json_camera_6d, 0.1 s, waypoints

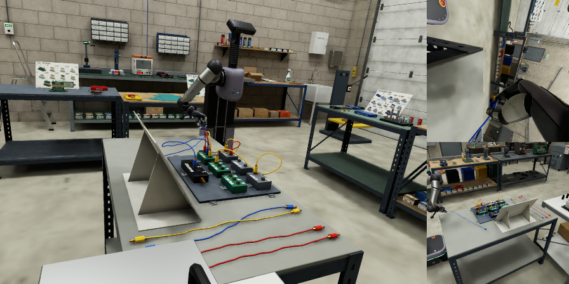R -62 -85 1768, 23 86 -46, 92 -3 39, 3, tips 13 29 104, 13 50 105, 5 38 53, -8 36 47. Base. Camera 503, 8 -95 -29
{"arm": {"position": [-0.062, -0.085, 1.768], "rotation": [-0.316, 0.516, 0.796, 0.921, -0.034, 0.388], "gripper": 0.003, "thumb": [0.013, 0.029, 0.104], "index": [0.013, 0.050, 0.105], "middle": [0.005, 0.038, 0.053], "ring": [-0.008, 0.036, 0.047]}, "base": [0.000, 0.000, 0.000]}

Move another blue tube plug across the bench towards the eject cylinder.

{"arm": {"position": [-0.064, -0.085, 1.767], "rotation": [-0.313, 0.511, 0.800, 0.921, -0.041, 0.386], "gripper": 0.000, "thumb": [0.014, 0.040, 0.101], "index": [0.015, 0.040, 0.101], "middle": [0.005, 0.038, 0.053], "ring": [-0.008, 0.035, 0.048]}, "base": [0.000, 0.037, 0.000]}
